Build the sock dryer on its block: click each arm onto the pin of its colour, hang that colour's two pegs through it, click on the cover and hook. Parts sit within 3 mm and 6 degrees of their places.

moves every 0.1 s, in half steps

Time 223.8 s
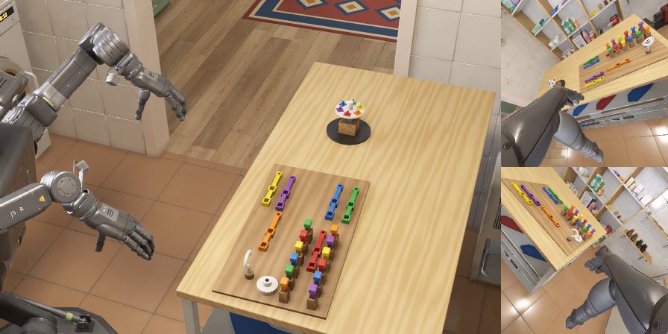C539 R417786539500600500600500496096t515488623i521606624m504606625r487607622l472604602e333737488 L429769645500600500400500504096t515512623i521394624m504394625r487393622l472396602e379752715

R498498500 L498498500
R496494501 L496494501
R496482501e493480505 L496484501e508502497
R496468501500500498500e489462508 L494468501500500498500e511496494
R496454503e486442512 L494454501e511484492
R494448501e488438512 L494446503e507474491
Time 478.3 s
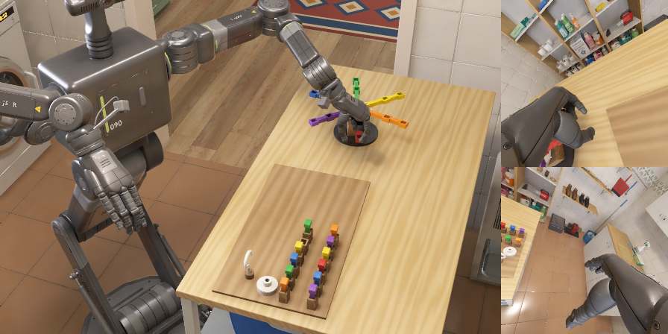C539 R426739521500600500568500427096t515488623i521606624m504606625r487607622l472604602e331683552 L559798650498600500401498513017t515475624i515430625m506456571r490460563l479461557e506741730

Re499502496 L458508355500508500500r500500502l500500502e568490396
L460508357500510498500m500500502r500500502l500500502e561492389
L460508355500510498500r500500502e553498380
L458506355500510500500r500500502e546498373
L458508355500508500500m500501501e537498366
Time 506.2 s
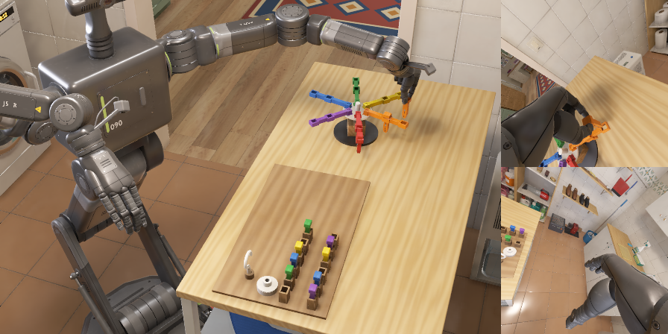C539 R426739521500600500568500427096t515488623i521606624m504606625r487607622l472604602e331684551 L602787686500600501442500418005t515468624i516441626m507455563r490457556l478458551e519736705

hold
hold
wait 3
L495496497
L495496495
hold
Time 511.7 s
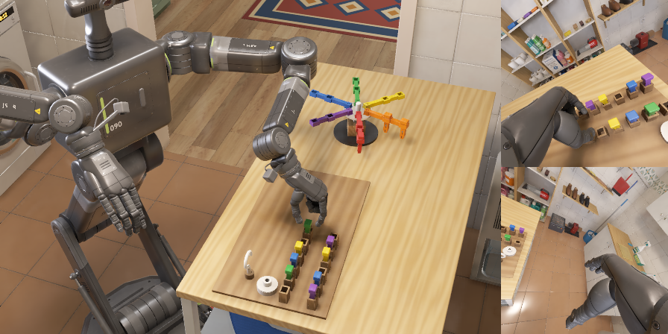C539 R426739520500600500568500427096t515488623i521606624m504606625r487607622l472604602e331684551 L524804576495599485403499525018t515476624i515430626m507457574r490460566l478461560e522741665

L461518448496514501500e491512455
L476524467498508500500
L487528484
L495516497
L498508502
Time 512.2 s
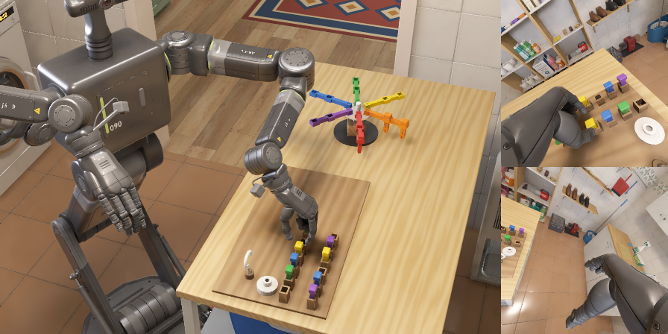C539 R426740520500600500568500427096t515488623i521606624m504606625r487607622l472604602e331684551 L518809568494599485405499531018t515476624i515430626m507457574r490460566l478461560e520744657

hold
hold
hold
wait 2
L501498506
hold
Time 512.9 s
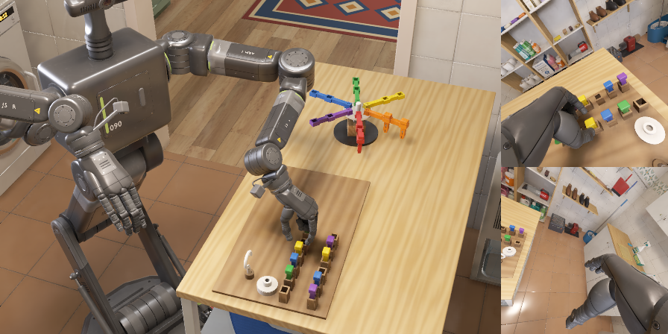C539 R426740520500600500568500427096t515488623i521606624m504606625r487607622l472604602e331684551 L518810568494599484405499531018t515476624i515430626m507457574r490460566l478461560e520744657

hold
hold
L500510502498502500500t500498500i500505499
L501522504t500495500i500507499
L501526504498502500500i500507500
L501518504t500496500i500505500
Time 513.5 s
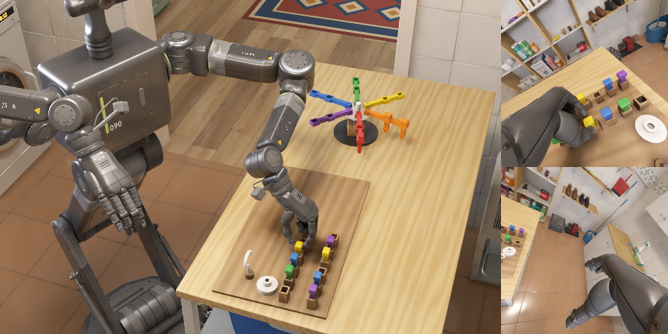C539 R426740520500600500568500427096t515488623i521606624m504606625r487607622l472604602e331684551 L518813568494598484405499532011t515472624i515436625m507457574r490460566l478461560e520746658

Lt500496500i500505500
Lt500496500i501506500
Lt500496500i501505500
L498494502t500498499i500503499
L498478502t501493498i501507497m500500498r500500498l500500499
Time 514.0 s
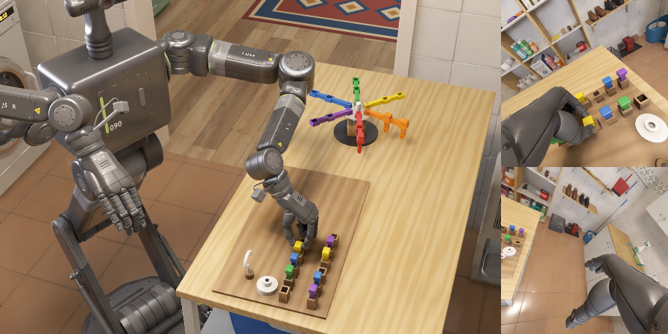C539 R426740520500600500568500427096t515488623i521606624m504606625r487607622l472604602e331684551 L519814569494598483405499532006t515470625i516440626m507457574r490460566l478461560e520747658

L498458502t501488496i502511495m500500497r500500497l501500497
L503432506t501487496i502512496m500500497e503464508
L509420515500496500500m500500497r500500497l501499497e505458515
L534426545500484500500m500500497r500500497l501499497e508462539
Re502494500 L558450580500470500500m500500497r500500497e513474565
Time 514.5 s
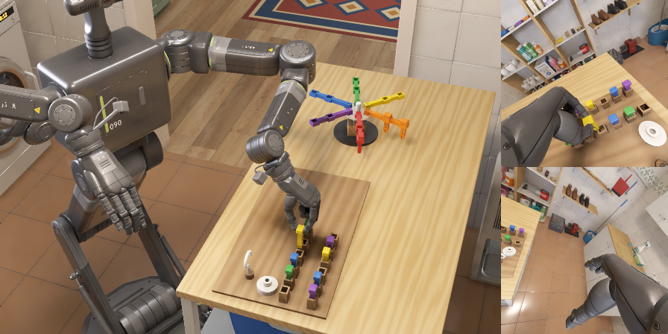C539 R426740520500600500568500427096t515488623i521606624m504606625r487607622l472604602e331683551 L521801571495598483404500529004t515468624i516441625m507456570r490460562l479460556e521740662

L581470608500456500500m500500497r500500497l500500498e514482583
L586480618500450500500
L589484623500446500500m500500497r500499497l500500498
L587480621500444498500
L583484620502440500500m500500497l500499498e497494569
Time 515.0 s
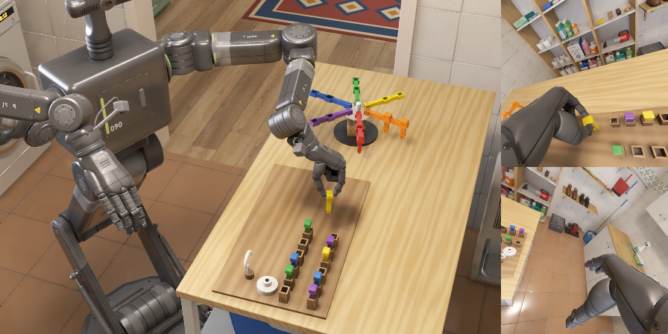C539 R426739521500600500568500427096t515488623i521606624m504606625r487607622l472604602e331684552 L539796595501598482400500494004t515468624i516441625m507456566r490460558l479460553e523738682

L581484620502438500500e494492562
L579484623502436500500m500499498r499499499e493492558
L575484625502434498500e491498556
L572482628502432500500e490498550
L568482629502432500500t502488497r500499499l500499499e491500544
